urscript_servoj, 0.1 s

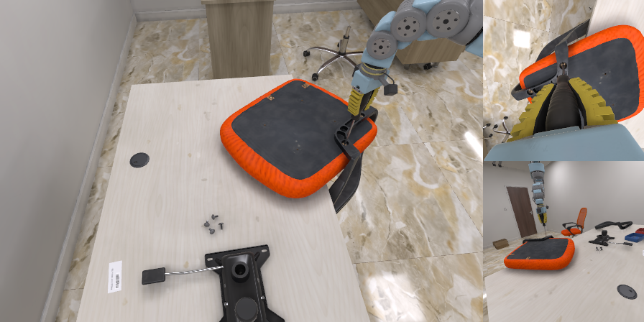R joints 4 22 1 9 2 -33 29, 792 -65 245, 0 1 -100, 57 82 1, 17. Torso joints 428. Base. Camera 839 695 854, 26 -57 -78, -92 -39 -2
servoj([0.0688, 0.3757, 0.0218, 0.1554, 0.0288, -0.5831, 0.4992])
rq_move(207)
set_torso([0.428])
set_base([0.000, 0.000, 0.0000])

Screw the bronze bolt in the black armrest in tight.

servoj([0.0521, 0.3779, 0.0279, 0.1495, 0.0223, -0.5789, 0.5906])
rq_move(243)
set_base([0.000, 0.000, -0.0001])
